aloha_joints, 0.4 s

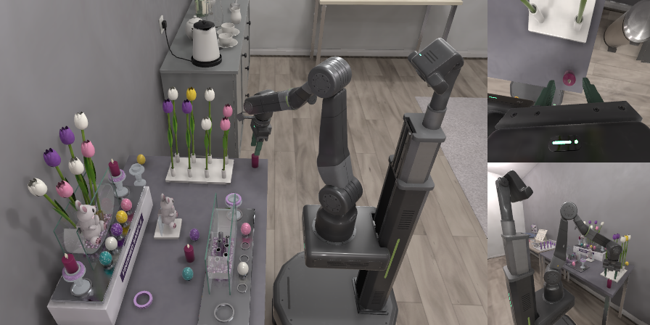R joints 38 20 97 10 56 -58, 370 -282 99, 17 5 -98, 26 -97 0, 54. Torso joints 301. Base. Camera 329 1035 1123, 5 -77 -64, -100 -6 -1
[0.661, 0.357, 1.700, 0.173, 0.983, -1.015, 0.49, 0.301, 0.000, 0.000, 0.000]

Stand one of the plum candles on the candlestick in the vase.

[0.653, 0.364, 1.713, 0.163, 0.958, -1.000, 0.49, 0.301, 0.000, 0.000, 0.000]
